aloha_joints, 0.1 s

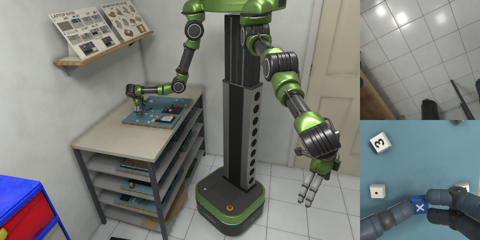R joints 41 15 79 -38 -106 -76, 382 -565 60, 1 0 -100, 88 47 0, 12, tips 0 -15 129, 12 14 131, -12 14 131. L joints 50 78 2 -31 -107 -52, 468 760 295, 0 0 -100, -100 0 0, 126, tips 0 75 145, 12 -74 147, -12 -74 147. Torso joints 771. Base. Camera 1117 954 906, -51 -70 -49, -77 63 -10
[0.869, 1.364, 0.043, -0.537, -1.863, -0.906, 1.00, 0.000, 0.075, 0.145, 0.012, -0.074, 0.147, -0.012, -0.074, 0.147, 0.713, 0.254, 1.382, -0.670, -1.846, -1.324, 0.09, 0.000, -0.015, 0.129, 0.012, 0.014, 0.131, -0.012, 0.014, 0.131, 0.771, 0.000, 0.000, 0.000]

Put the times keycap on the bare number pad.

[0.869, 1.361, 0.049, -0.537, -1.866, -0.907, 1.00, 0.000, 0.075, 0.145, 0.012, -0.074, 0.147, -0.012, -0.074, 0.147, 0.796, 0.068, 1.620, -0.691, -1.834, -1.434, 0.00, 0.000, -0.013, 0.128, 0.012, 0.011, 0.129, -0.012, 0.012, 0.130, 0.771, 0.000, 0.000, 0.000]
